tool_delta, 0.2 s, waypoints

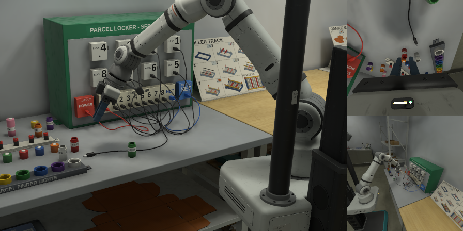R -247 496 1411, -46 88 -9, 20 0 -98, 21. Base. Camera 618, 1 33 95, 100 -2 0

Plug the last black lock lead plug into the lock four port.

R502525531488500477500
